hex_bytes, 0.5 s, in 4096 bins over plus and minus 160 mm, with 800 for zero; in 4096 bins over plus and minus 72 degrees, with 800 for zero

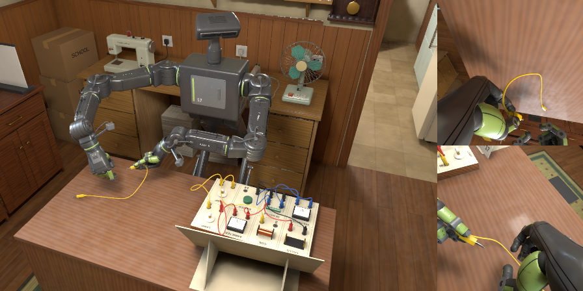R -408 920 1106, 23 87 44, 31 36 -88, 12, tips 17 28 106, 17 67 108, 6 44 74, -10 40 65, -21 40 59. L -318 908 1129, -95 20 -25, -7 -89 -45, 0, tips 15 -37 124, 16 -58 125, 7 -44 63, -10 -42 56, -22 -41 51. Base. Camera 1827, 1 58 82, 100 -1 0

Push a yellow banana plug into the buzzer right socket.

1D473F75C65668684EDE08008008008008008008008008008008008007FA7F48077D283481586DB6C6C5FFF800800800800800800800800800800800800800800800800800800
